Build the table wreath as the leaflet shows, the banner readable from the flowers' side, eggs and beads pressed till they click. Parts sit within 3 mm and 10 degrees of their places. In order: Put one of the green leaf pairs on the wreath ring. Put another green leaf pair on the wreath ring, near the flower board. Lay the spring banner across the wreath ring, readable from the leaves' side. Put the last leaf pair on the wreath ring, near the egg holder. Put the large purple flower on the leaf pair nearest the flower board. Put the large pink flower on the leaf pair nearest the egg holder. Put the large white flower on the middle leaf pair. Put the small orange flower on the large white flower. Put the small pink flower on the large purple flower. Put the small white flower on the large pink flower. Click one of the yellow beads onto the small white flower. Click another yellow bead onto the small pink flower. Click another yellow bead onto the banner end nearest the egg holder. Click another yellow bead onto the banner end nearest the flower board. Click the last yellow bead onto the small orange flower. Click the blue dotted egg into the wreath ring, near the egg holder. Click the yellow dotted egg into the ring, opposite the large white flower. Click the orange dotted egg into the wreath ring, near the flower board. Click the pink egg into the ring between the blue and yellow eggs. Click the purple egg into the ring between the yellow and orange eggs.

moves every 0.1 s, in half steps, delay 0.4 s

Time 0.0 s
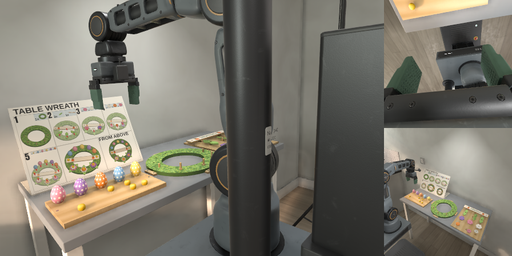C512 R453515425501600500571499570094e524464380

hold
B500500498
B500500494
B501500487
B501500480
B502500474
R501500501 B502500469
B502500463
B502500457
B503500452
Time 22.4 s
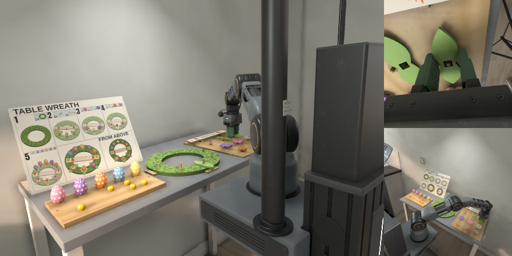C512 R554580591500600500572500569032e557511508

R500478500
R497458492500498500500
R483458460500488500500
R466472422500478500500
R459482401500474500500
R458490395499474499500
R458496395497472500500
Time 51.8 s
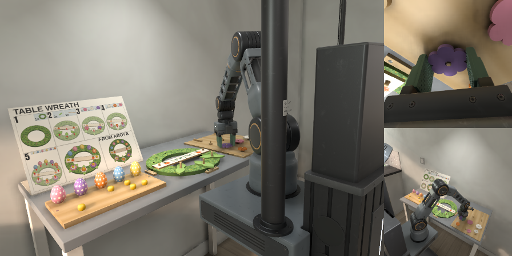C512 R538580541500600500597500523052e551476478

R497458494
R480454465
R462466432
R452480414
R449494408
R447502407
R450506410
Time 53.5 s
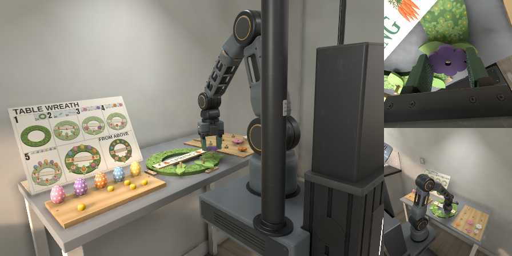C512 R519573506500600500597500523052e551466452

R500530500
R500528500
R500514500
hold
hold
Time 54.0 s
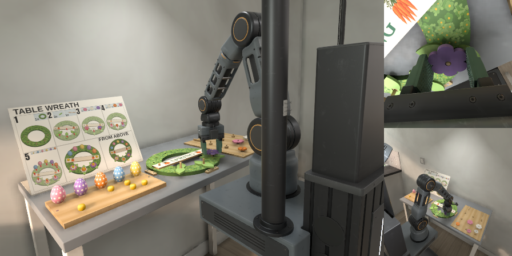C512 R519577506500600500597500525052e549467454

R500502500500500500510
hold
hold
hold
hold
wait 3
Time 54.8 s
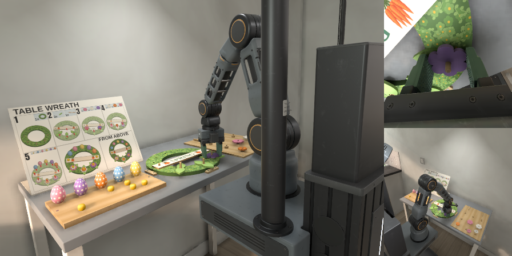C512 R519580506500600500597500525052e548468457

R500476500
R504452507
R525454535
R546474565
R556490583
R559496586
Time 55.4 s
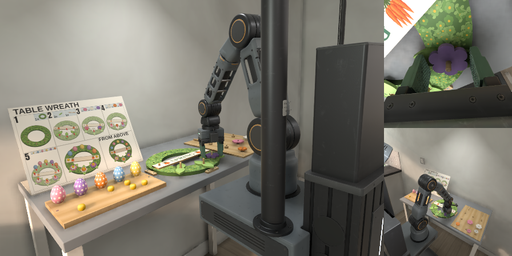C512 R519578506500600500597500525062e549467455

R561500587
R561502587501502499500
R561504584
R561504584
R559504586
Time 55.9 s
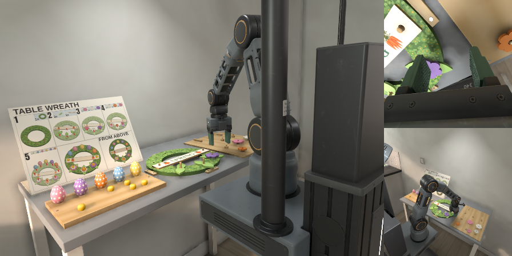C512 R531571522500600500597500525062e552468460

R558504584
R549504571
R537504551
R519502526
hold
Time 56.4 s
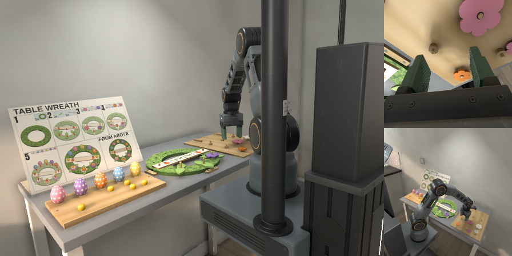C512 R547572545500600500597500524062e555475476

hold
hold
R499518501
R499536501
R499540501
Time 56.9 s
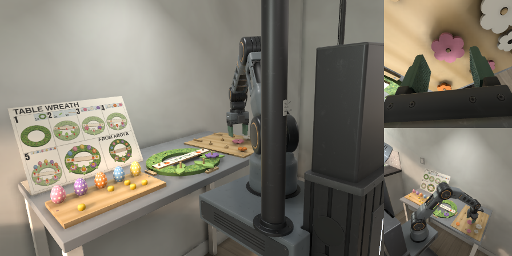C512 R555572557500600500597500524062e558480484

R500530500
R500516500
hold
hold
R500500500500500500479
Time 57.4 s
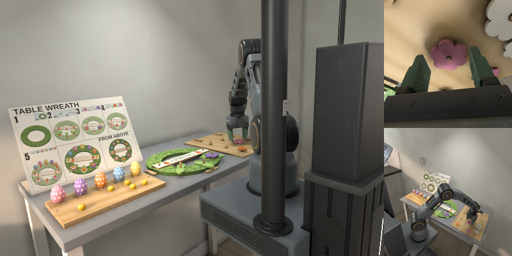C512 R554578557500600500597500524062e557482486

hold
hold
hold
hold
hold
hold
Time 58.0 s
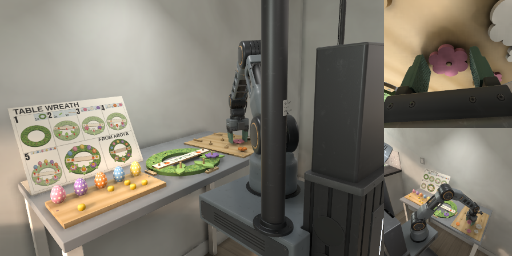C512 R554580557500600500597500524059e557483487

hold
R500478500
R496458493
R471458464
R444470434
R431482419
R429490415
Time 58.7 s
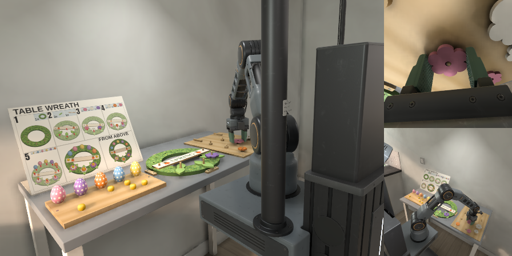C512 R554579557500600500597500524052e557482487

R428496413
R428498413
R428498413
R426500412
R428500413
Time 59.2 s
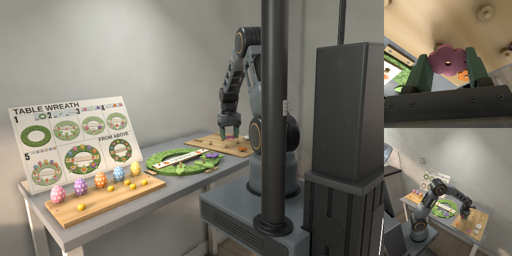C512 R541571540501600501597499524052e553473472

R428502413
R428502413
R426502412
R426504412
R428504413
